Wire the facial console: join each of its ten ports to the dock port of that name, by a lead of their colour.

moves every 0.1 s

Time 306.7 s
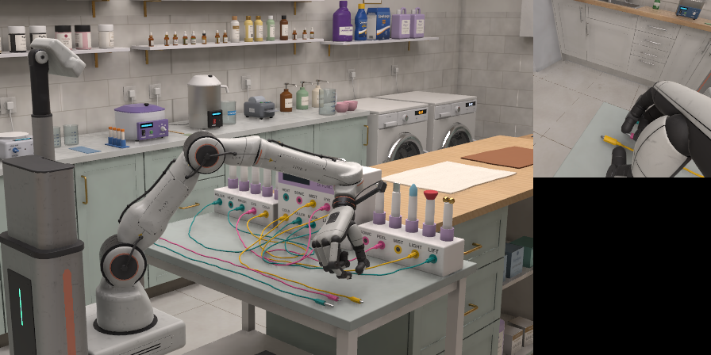C512 R556669714530591471431500428013t524542655i525591656m509562605r486558594l470556584e458588737

R506517490
R502509496500500499500
hold
hold
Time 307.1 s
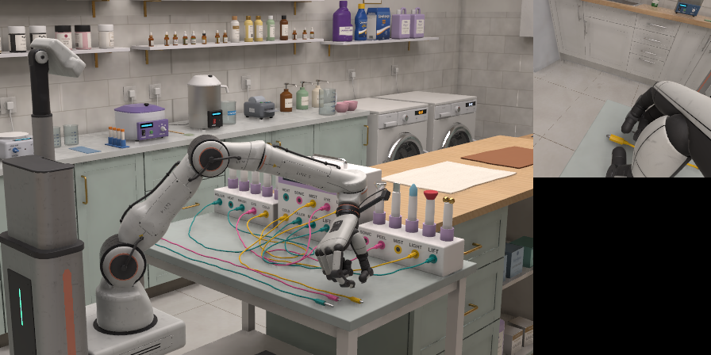C512 R558673712530591470430500429013t524542655i525591656m509562605r486558594l470556584e460590737

hold
hold
R499499500
hold
R499499501
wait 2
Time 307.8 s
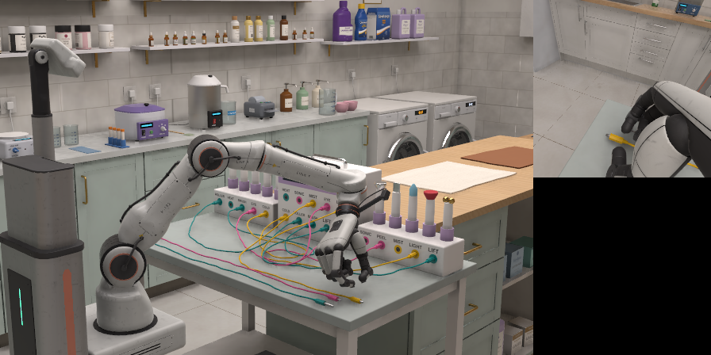C512 R558673713530591470430500428013t524542655i525591656m509562605r486558594l470556584e460590737

hold
R496504496t500505500i500495500
R493508492t500502499i500498499r500500499
R492511491t500501500i500499500r500499500
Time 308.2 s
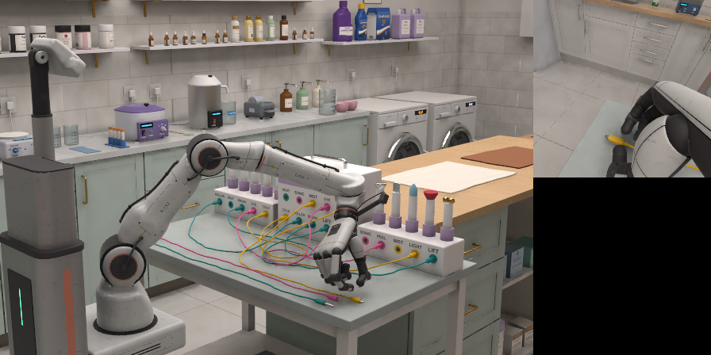C512 R556675710530591470430500428009t525545654i525589656m509562605r486557593l470556584e460589736

R492512492i500499500
R495513495t500503499i500495499m500500497r500500498l500500498
R497511498t500503500i500496500m500500501r500501500l500500501
R498507499t500504500i501496500r500500501l500500501
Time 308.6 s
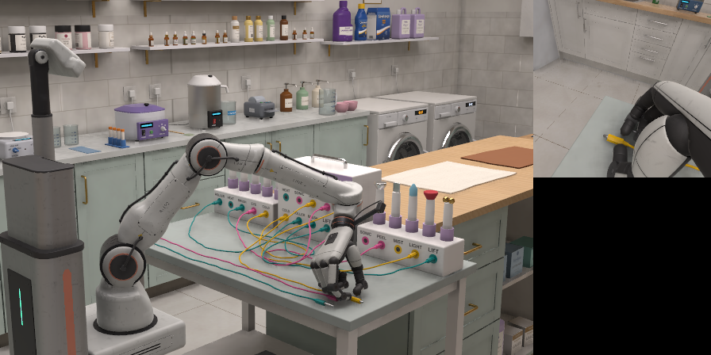C512 R554680709530591470430500428006t525546654i525586656m509561603r486557593l470556583e459589735

R499504499t500503501i501496501
Rt500503500i501495500
R499500500t500503500i500495500
Rt500503500i500495500
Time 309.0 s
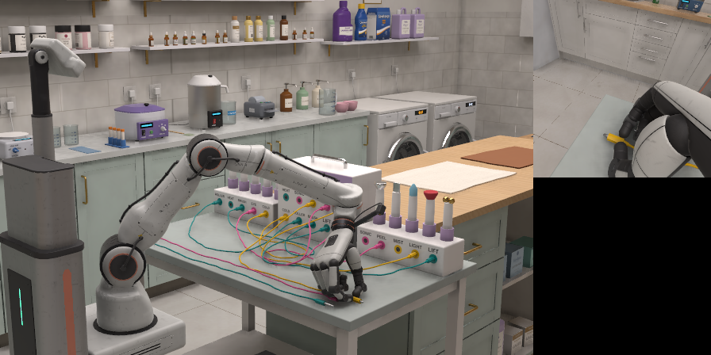C512 R554682709530591470430500428000t525550654i526581657m509562606r486557594l470556585e460589735

Rt500503500i500495500
Rt500504500i500499500
Rt500502499i500497498m500500499r500500499l500500499
Rt501505497i501494496m500500496r500500496l501500496
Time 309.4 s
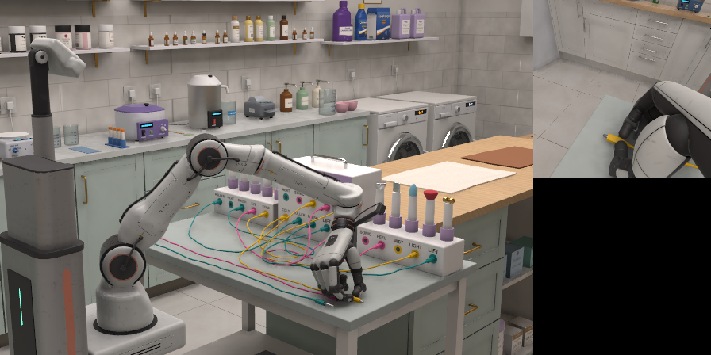C512 R554681709530591470430500428000t524552655i526579657m509562605r486557593l470556584e460589735

Rt501507496i502491495m500499495
R499498500m500500495r500500496l501501496
R499492500t501506497i501493497m500500495r500500496l501501496
R498484502t500504498i500496498m500500495r500500496
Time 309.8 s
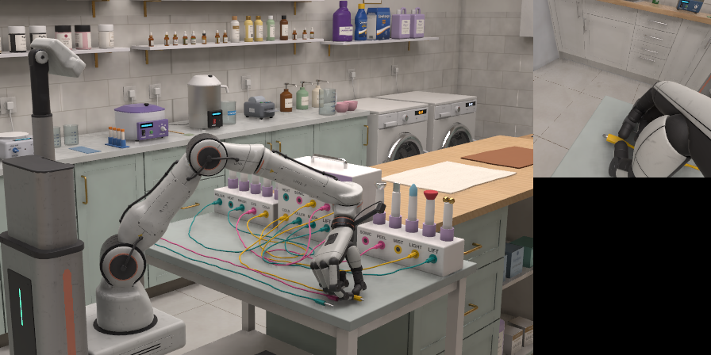C512 R554680709530591470430500428000t525552655i526578657m509561598r486557587l470557578e459589735

R499475505500497500500m500500496r500501496l500501497
R500471509500493500500m500500496r500501496l500501497
R504473514500488500500m500500496r500501496l500501497
R507479519500485500500m500501496r499501497l500501497
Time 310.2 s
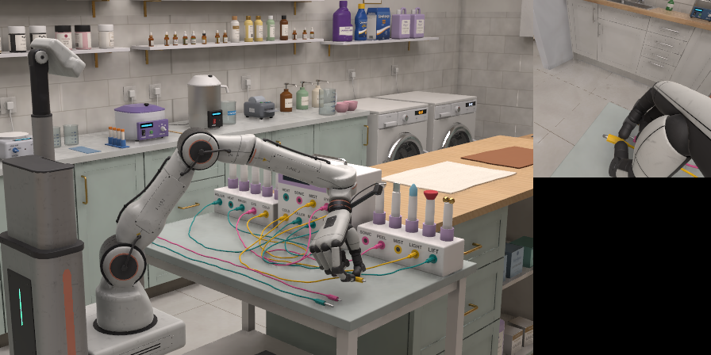C512 R556669714534591475440500420000t524552654i526579657m509561593r486558583l470558575e454585736

R509484520500483500500r499502498
R510486521500481500500m500502498l500501499
R509489521500481500500t501505498i501495498r500502499
R509489521501481499500t501506497i501494497m500501499r500502498
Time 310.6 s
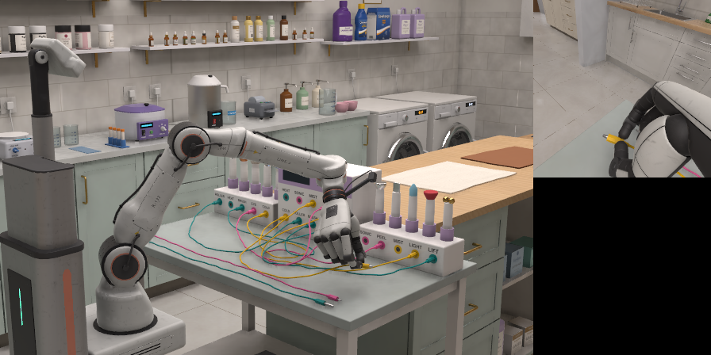C512 R561663724539591485465500406000t524552655i526578657m509564590r486560581l469559573e448581737

R509490521501481499500t501507497i501493497l500500499
R510490520501481499500i501493496
R510493520501481500500t501509496i501492496
R510495521501481500500m500500499
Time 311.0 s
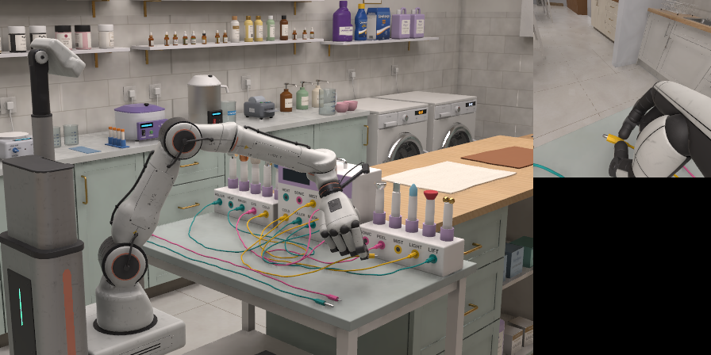C512 R566660733541591498493501400000t524552655i526578657m509564590r486561579l469559572e442578737

R510497521500481499500
R510499520501481499500
R510500520501480499500
R510502520501481499500
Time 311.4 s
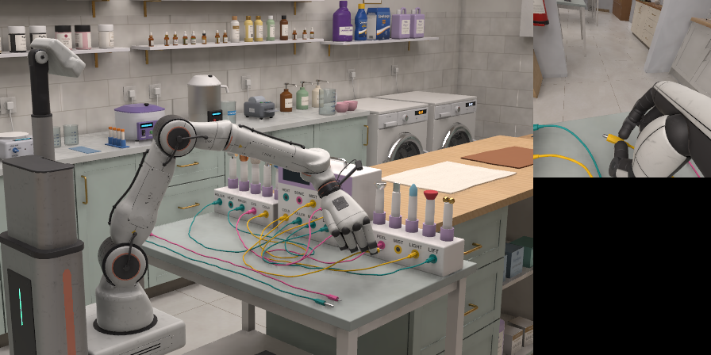C512 R571661743540591510521501402000t524552655i526578657m509564589r486561579l469559572e439576736

R510505521501481499500
R511506520501481500500
R511507519501481500500
R511508519501481499500
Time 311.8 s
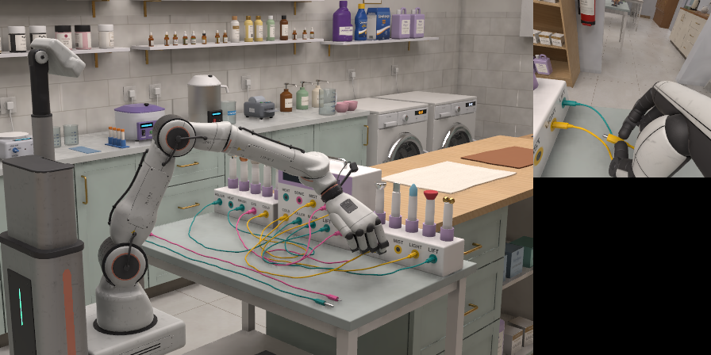C512 R576664753535591521548502412000t524552655i526578657m509564589r486561579l469559572e439576736

R511508520501482499500
R512508522501483499500
R516510523501485499500
R518512523501489500500
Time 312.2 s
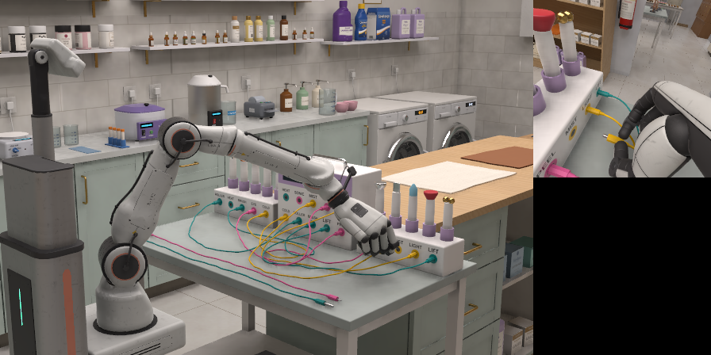C512 R582668763529591529568502426000t524552655i526578657m509564589r486561579l469559572e442578736

R516510519501494500500
R513507514
R506503506
R501501501501500499500t501508496
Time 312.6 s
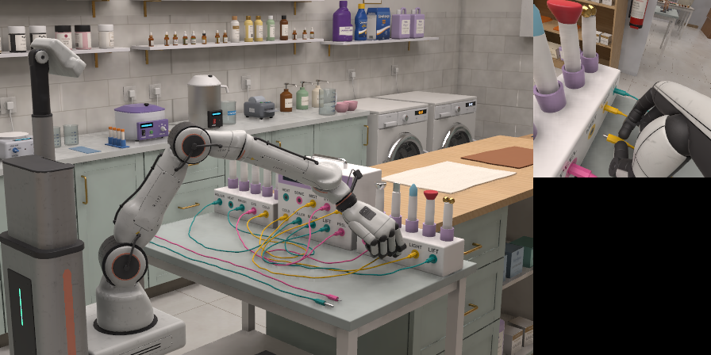C512 R586671768528591531570503429000t524552655i526578657m509564589r486561579l469559572e448581739

Rt501507497i501494497
Rt501504498i501496498
R500499500m500500501
R502498503499500501500
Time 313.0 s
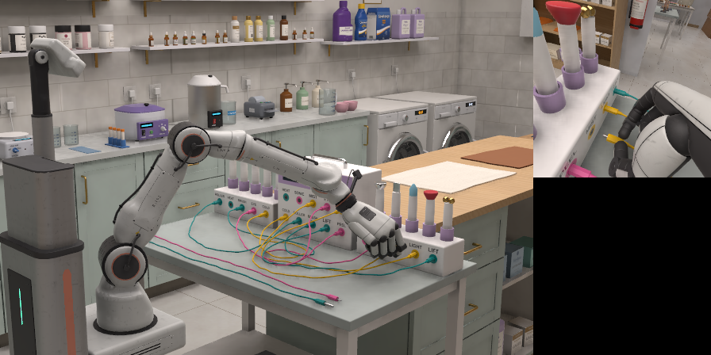C512 R587671768528591531570503429000t525552655i526578657m509564589r486561579l469559572e448581738

R504498506498501502500r499500500l501500501
R505499507498501502500
R505499506
R504498504
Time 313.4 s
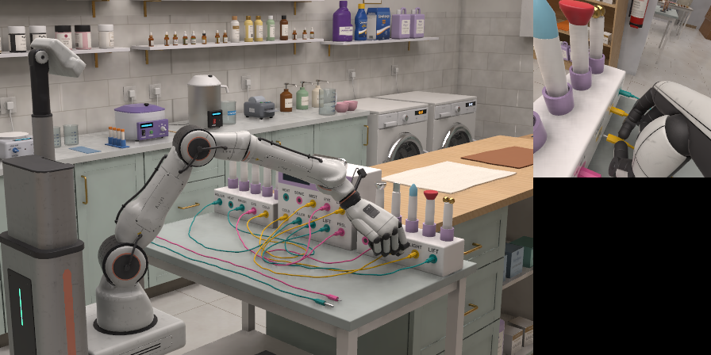C512 R589671771526592529570503428000t525552655i526578657m509564590r485561580l469559573e451584740

R502499503
R502499503
R503498503m500500501
R503498503
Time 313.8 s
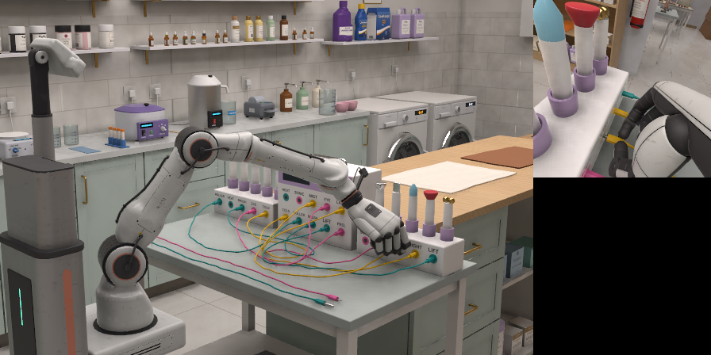C512 R590671772526592529570503428000t524552655i526578657m509564590r485561580l469559573e452585741

R503499504
Rt501505498i501495498
Rt502506497i501494497m500500499
Rt502507497
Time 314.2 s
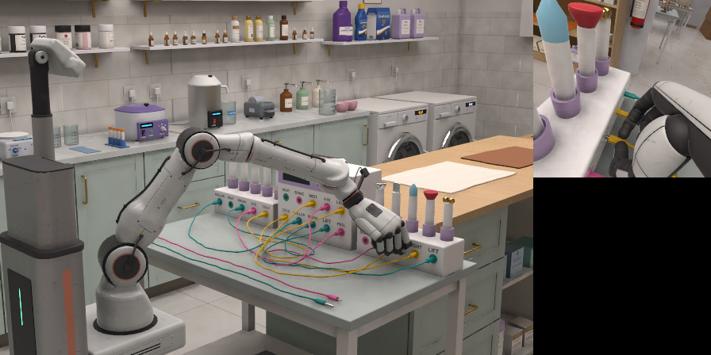C512 R591671773526592529570503428000t524552654i526578657m509564590r485561580l469559573e453586742

Rt502508496i501493496r500501499l500500499
R500499501t502510495i502491495r500501500
R500499502t503516492i503485491m500500501l501500500
Rt503518491i503483490
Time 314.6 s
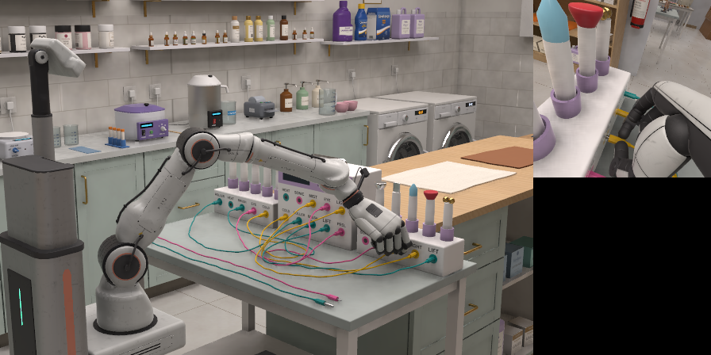C512 R591671773526592529569503428000t524552654i527578657m509564590r485561580l469559572e453586742

R501498504t503519491i503482490m500500499
R502498505i502481489m500500499r500500499
R501499505
Rt507518490
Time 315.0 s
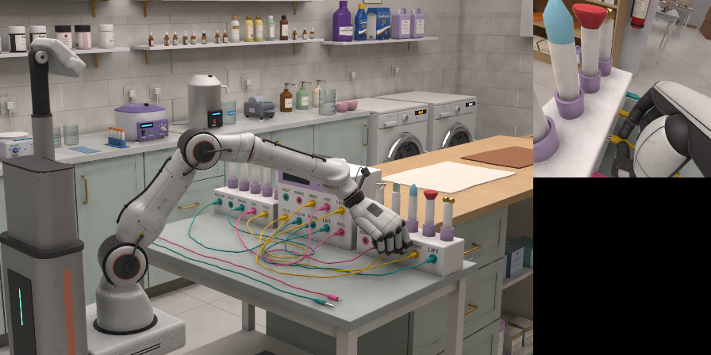C512 R592671774526592529569503428000t522553655i526579657m509564589r486561580l469559572e454586742

hold
hold
R499499500t503513493i503487492
R498498498t500504498i501496498
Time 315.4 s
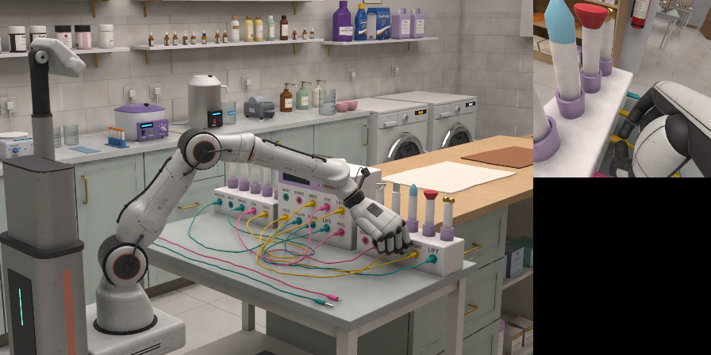C512 R592671775526592529570503428000t525553655i526579657m509564589r486561580l469559572e454586742

Rt499500500i500501500l500500501
R498499498t498499500l500500501
R493500494t499498500i500502500l501500500
R489501490t501502499i500498499m499498516r500496514l502496512
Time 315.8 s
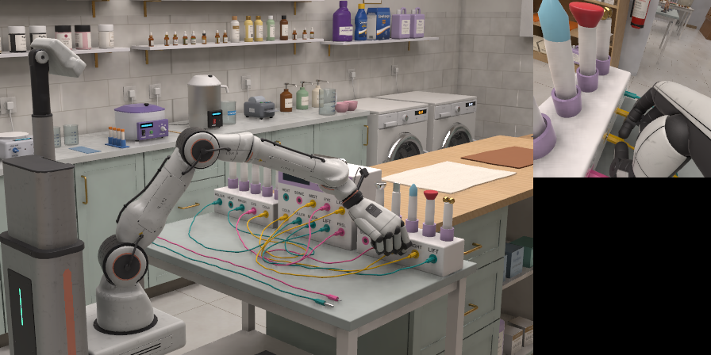C512 R590671773527592529570503428000t523551655i526580658m509563590r486561580l469559573e453585742

R488500490t502506498i501494497m500498514r500496512l502497510
R491500492m500500507r500499506l501499505
Rt501504498i501496498m500501497r500501497l500501497
Rt499502501i499502501m500500504r500500503l500500502
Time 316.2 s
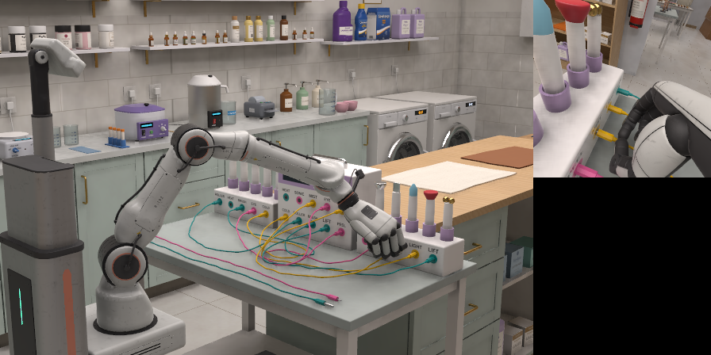C512 R588672770527592529570503428000t525556653i527576655m509562600r486558589l470556580e450583740

Rl500499504
Rt499503501
Rt500504500
Rt500504500
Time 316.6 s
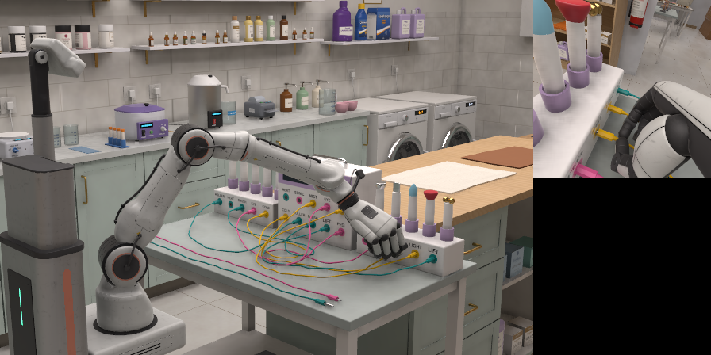C512 R587672770526592529570503428000t524559655i526578657m509561605r486557594l469555585e450583740

R501498502t500501499i500498499m499501500
R503497504t501504497i501494497m500501497r500500497l501501498
R504497505t501507496i501491496m500499495r500500496l501501496
R504498506i502491496m500500495r500500496
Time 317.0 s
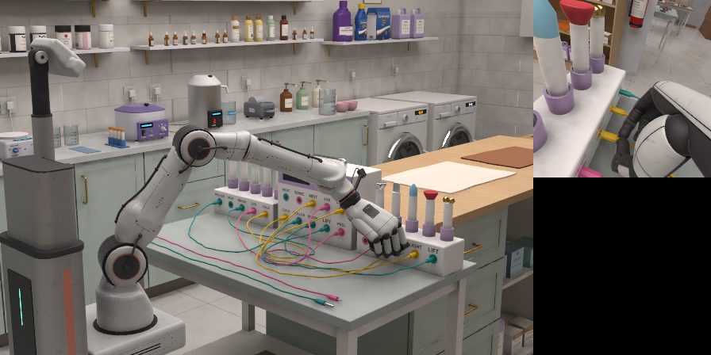C512 R589671771526592529569503428000t523559655i526579657m509561602r486558590l470556582e451584741

R504498507t502509495m500500495r500500496l501501496
R505498508i502490495m500500495r500500496l501501497
Rm500500496r500501496l501501497
Rm500500496r500501496l500501497
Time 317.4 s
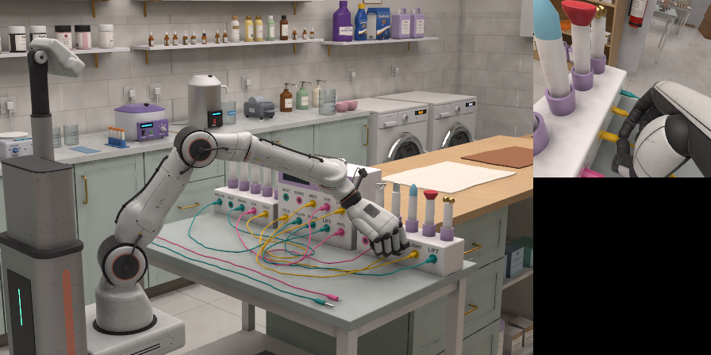C512 R589671772526592529569503428000t523558655i526579657m509562596r486558586l470557577e452585741

Rm500500496r500501496l500501497
Rm500500496r500501496l500501497
Rm500501496r500501496l500501497
R503498508
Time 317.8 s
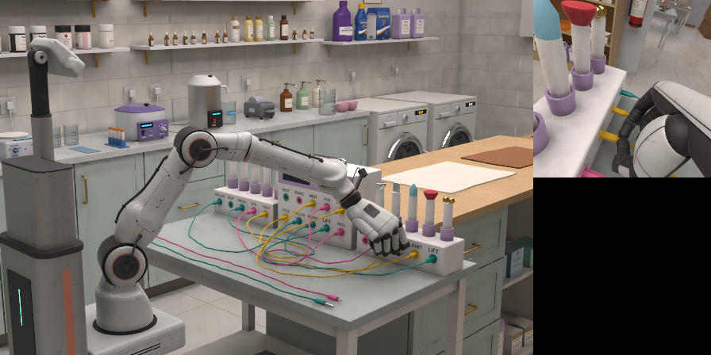C512 R589671772526592529569503428000t523558654i526579657m509562591r486559581l469559574e452585741

R503498509m500502498r499502498l500501498
hold
hold
R500498503t502507496i501492496m500500501r500500501l501499501
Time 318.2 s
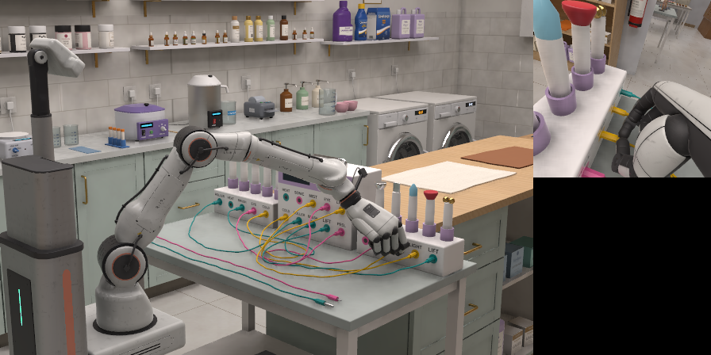C512 R589671772527592529569503427000t523558655i526579657m509564589r486561579l469560572e452585741

R497499499t501498498i500500498m500498507r500500504l502497504
R496499497t501487502i499509499m499501510r500497512l501498506
R496498496t500484501i498513500m499499512r500499508l501498507
R494490494t500487501m500499508r500499504l500499504
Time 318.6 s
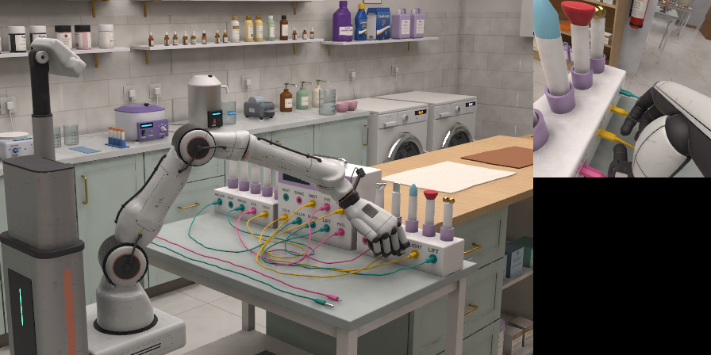C512 R588671772527592529570503428006t524548655i525587656m509563599r486558589l470557579e451583741

R490482493m500498506r500500503l500499502
R481476494500498500500i500501500m500500503l500500502
R471477498500495501500r500500503l500500502
R460484507500491501500r500499502l501500502
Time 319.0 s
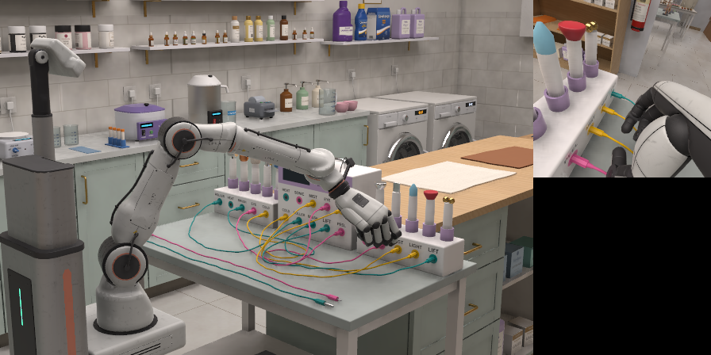C512 R579662770525592530573503432014t524542655i525592657m509562605r486558592l469556582e442578737

R453494516500489501500r500499502l501500502
R450500520500487501500l501500502
R451500520500487501500l500499502
R450500521501487501500
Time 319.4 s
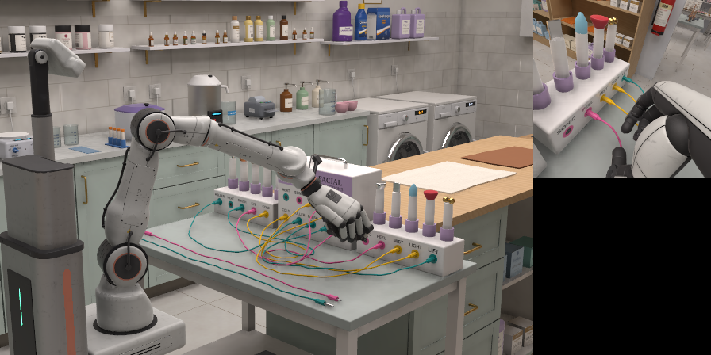C512 R557661779519592534584502446014t524542655i525592657m509562605r486557594l470555585e425571733

R450501521501487501500
R451501521500487502500
R451501521500486502500
R451500521501486502500
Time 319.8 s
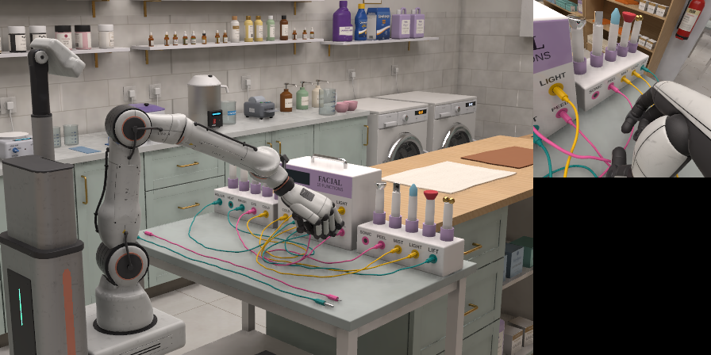C512 R536662788512592537593503464014t524542655i525592657m509562605r486557594l469555585e411569728

R450500521501487502500
R451501521501487502500
R451501521501486502500
R451501521501486501500
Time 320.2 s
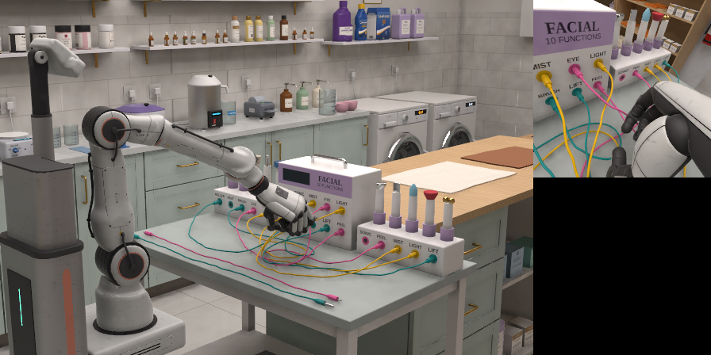C512 R514662797504592539598504482014t524542655i525592657m509562605r486557594l469555585e398569721

R451500522501487501500
R451501522500487502500
R451501522500486502500
R450501522501486502500
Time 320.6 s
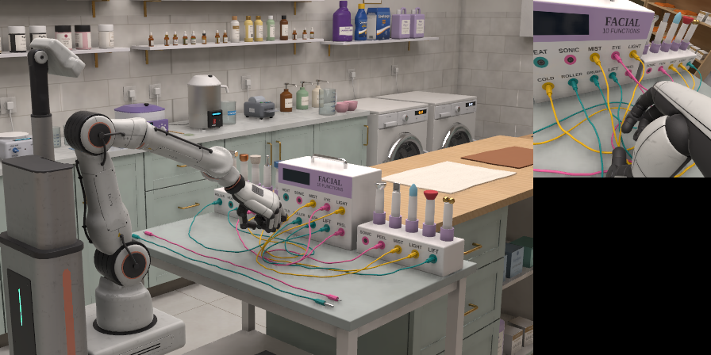C512 R493662806496592539600504501014t524542655i525592657m509562605r486557594l469555585e390570712

R451500522501486502500
R451500522501486502500
R450501523501486502500
R450501523501486502500
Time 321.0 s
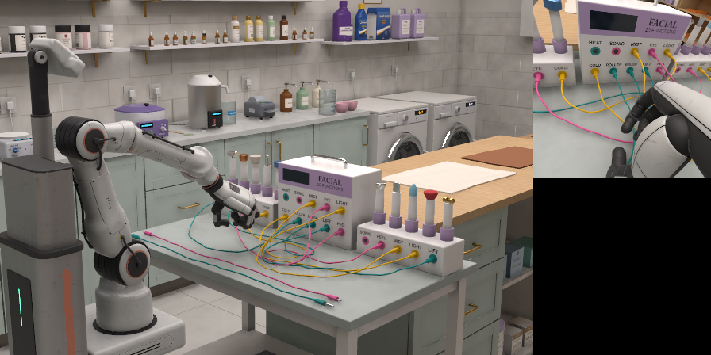C512 R471663816488592538598504520014t524542655i525592657m509562605r486557594l469555585e387572703

R450501523500486502500
R450500522500486502500
R449500522501486503500
R451501522501486503500
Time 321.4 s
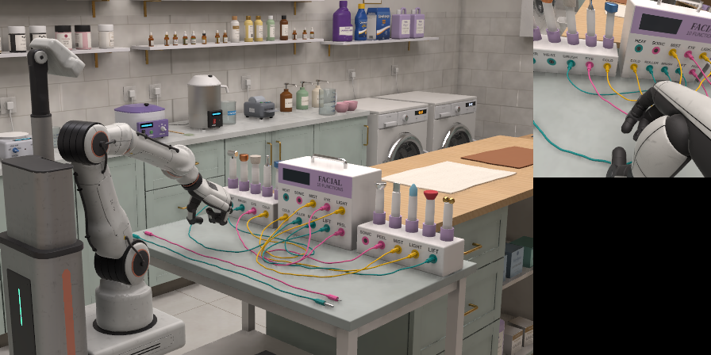C512 R450663825480592535592506539014t524542655i525592657m509562605r486557594l469555585e389574697

R450501523501486502500
R450500523501486502500
R450500523501486502500
R450500523501487502500
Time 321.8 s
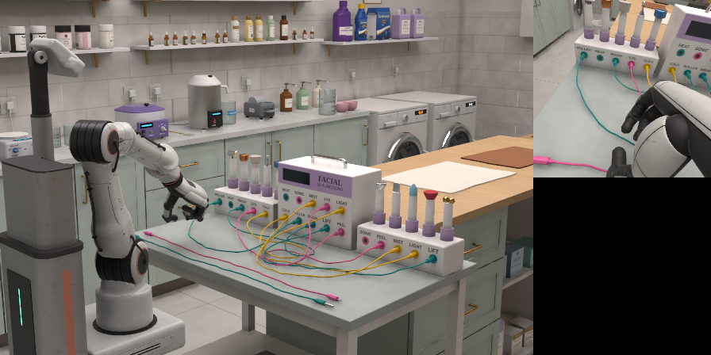C512 R428663835473591530583506556014t524542655i525592657m509562605r486557594l469555585e396573696

R450500522501487502500
R450501522501487502500
R452504522501487502500
R460511520501489502500
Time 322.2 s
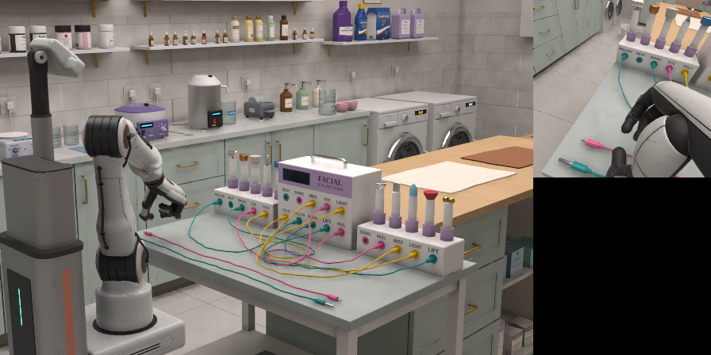C512 R410664842468591526573506569014t524542655i525592657m509562605r486557594l469555585e402571702

R469517517501493502500
R481518511500497502500
R489515507
R495509503501499501500
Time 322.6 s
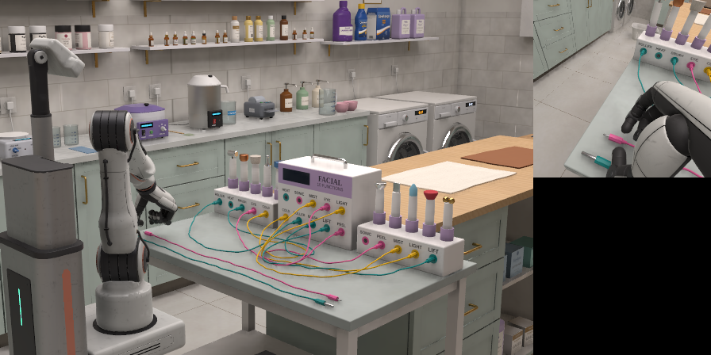C512 R400672848465591523568507573014t524542655i525592657m509562605r486557594l469555585e404569711

hold
hold
R501499500
hold
hold
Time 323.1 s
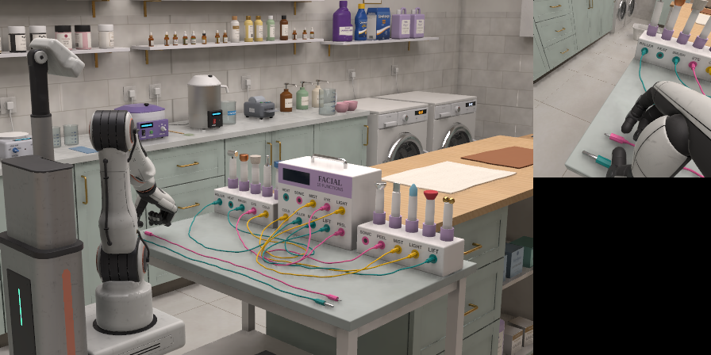C512 R400672848465590524567507574014t524542655i525592657m509562605r486557594l469555585e404569712

R501500499
R502500499
hold
hold
hold
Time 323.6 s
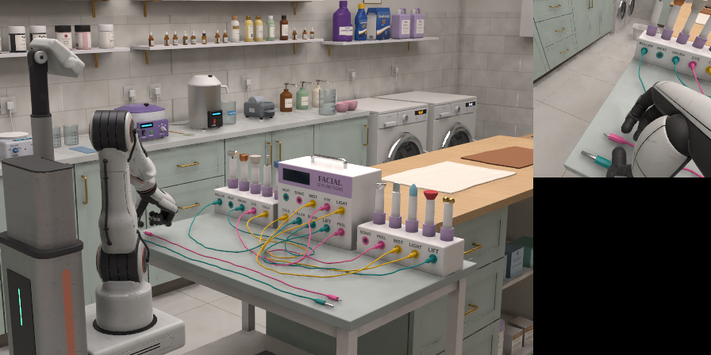C512 R400672848465590524567507574014t524542655i525592657m509562605r486557594l469555585e404569712

R503504503t500505500i500495500
R505509507500501501500t500502499i500497499m500500499r500500499l501501499
R506513508t500501500i500498500m500500501l501500500
R505514506t500499499i500498499m500500501
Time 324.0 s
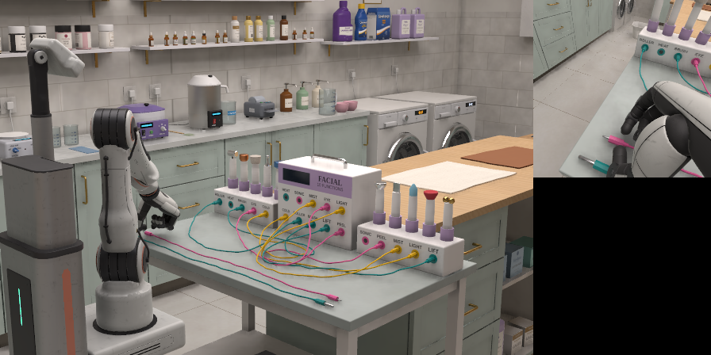C512 R402677851464590524568508573010t524544655i525589657m509562605r486557593l470555584e404569716

R504513503t501503499i501495499m500500498r500500498l500500498
R502510501t500503500i500495500m500501500r500500501l500501500
R501507499t500504501i500496501m500500501r500500501l500500501
R501504499500500500500t500503501i501496501
